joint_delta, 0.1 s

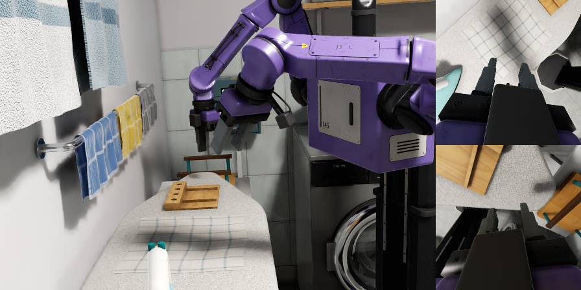R joints 166 -8 -15 127 29 -49 -29, 397 -312 245, 0 -1 -100, 29 -96 1, 42. L joints 139 62 55 103 -27 -78 -20, 521 216 384, 22 -51 -83, -95 -30 -7, 42. Torso joints 734. Base. Camera 852 1120 612, -32 -92 -23, -94 34 -7

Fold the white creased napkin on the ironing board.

R506485589482499489495500 L462453494450533440435500 B500500500
